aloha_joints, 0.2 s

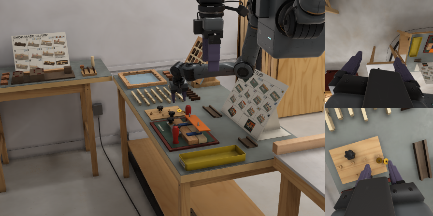R joints 1 18 22 78 16 -78 42, 376 -614 90, -3 -36 -93, -99 -15 9, 50. L joints 0 135 4 111 -74 43 119, 371 466 593, 0 0 -100, 0 -100 0, 94. Torso joints 742. Base. Camera 540 1539 883, -3 -93 -36, -100 4 -2
[0.003, 2.355, 0.071, 1.937, -1.291, 0.746, 2.076, 1.00, 0.010, 0.319, 0.387, 1.354, 0.284, -1.363, 0.732, 0.54, 0.742, 0.000, 0.000, 0.000]

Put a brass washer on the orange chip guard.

[0.003, 2.355, 0.071, 1.937, -1.290, 0.746, 2.076, 1.00, 0.016, 0.310, 0.388, 1.320, 0.281, -1.324, 0.734, 0.54, 0.742, 0.000, 0.000, 0.000]
